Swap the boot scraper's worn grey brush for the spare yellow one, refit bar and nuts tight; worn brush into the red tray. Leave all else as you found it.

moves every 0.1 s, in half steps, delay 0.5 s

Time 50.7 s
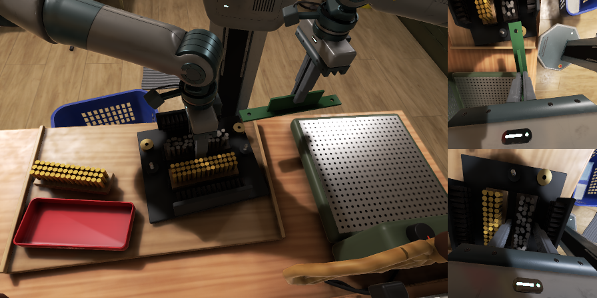C558 R496640337500600500471500596060e416564363 L554612357500600500472500596005e638553360

R501496502500500500490
R499486503500500500490
R499470503e501480502
R499444503e500464504
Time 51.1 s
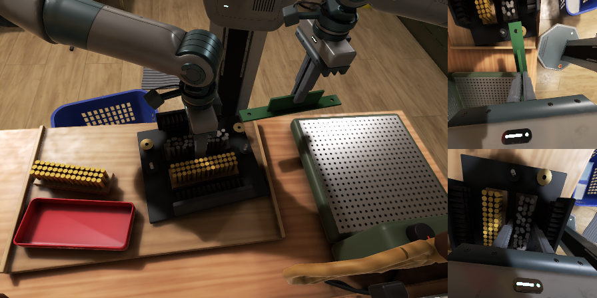C558 R496640337500600500472500596049e416564363 L554612357500600500472500596005e638553360

R498422501
R492416495500502500500
R481426486
R454454465500506500500
R427478442500510500500
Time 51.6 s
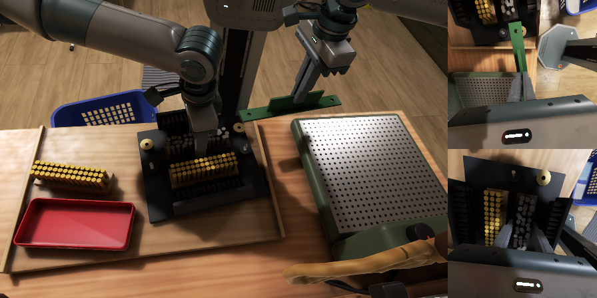C558 R496636337500600500472500596049e416560363 L554612357500600500472500596005e638553360

R408494426500514500500
R402500420500514500500
R399500420498514501500e471508518
R401498419498514501500
